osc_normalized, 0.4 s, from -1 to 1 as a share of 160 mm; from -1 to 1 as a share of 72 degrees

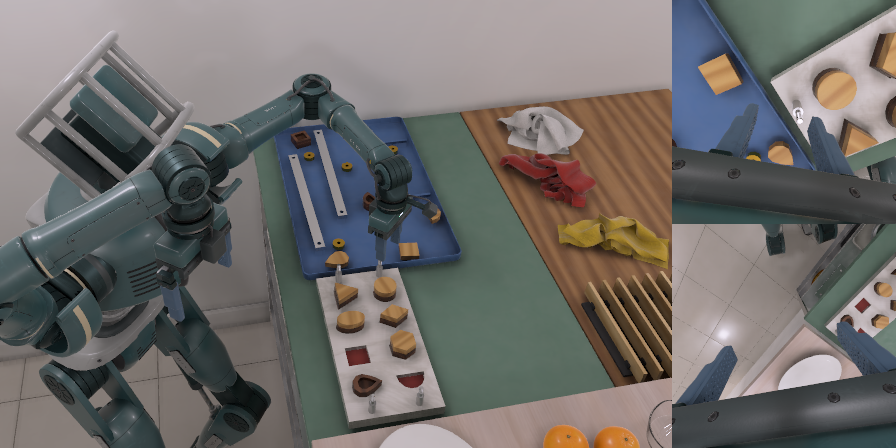R 325 -136 443, 0 0 -100, 0 100 0, 110. L 408 385 106, 1 -1 -100, -8 -100 1, 55. Base. Camera 837 -689 1239, -34 65 -68, 88 47 0

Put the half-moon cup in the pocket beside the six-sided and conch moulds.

[0.000, 0.000, 0.000, 0.000, 0.000, 0.000, -1.00, -0.375, 0.565, -0.004, 0.001, 0.000, -0.104, -0.01, 0.000, 0.000, 0.000]
